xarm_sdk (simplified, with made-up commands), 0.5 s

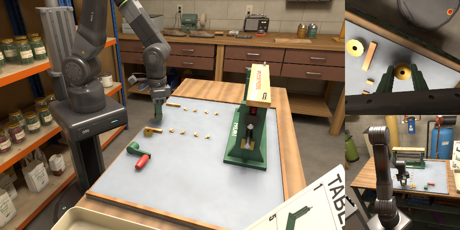R 371 150 45, 0 0 -100, -88 47 0, 32. Base. Camera 1025 -314 468, -68 56 -47, 64 77 -1
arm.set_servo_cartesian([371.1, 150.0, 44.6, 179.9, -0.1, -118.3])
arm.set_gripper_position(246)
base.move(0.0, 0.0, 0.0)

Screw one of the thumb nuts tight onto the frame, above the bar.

arm.set_servo_cartesian([411.3, 208.3, 136.6, 180.0, -0.1, -90.1])
arm.set_gripper_position(185)
